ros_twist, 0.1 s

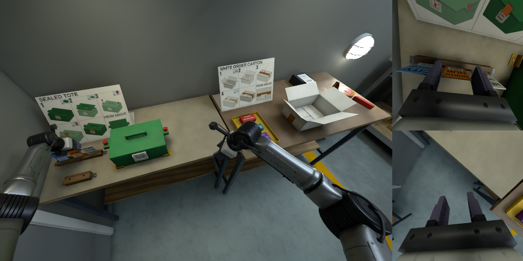R 571 -38 220, 11 41 -91, 97 -26 0, 40. L 540 725 92, 33 16 -93, 44 -90 0, 63. Base. Camera 234 12 784, 60 10 -79, 16 -99 0

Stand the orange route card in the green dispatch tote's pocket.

right_twist: {linear: {x: 0.000, y: 0.000, z: 0.000}, angular: {x: 0.00, y: 0.00, z: 0.00}}
right_gripper: {position: 0.040}
left_twist: {linear: {x: 0.000, y: 0.000, z: 0.000}, angular: {x: 0.00, y: 0.00, z: 0.04}}
left_gripper: {position: 0.023}
cmd_vel: {linear: {x: 0.000, y: 0.000}, angular: {z: 0.00}}
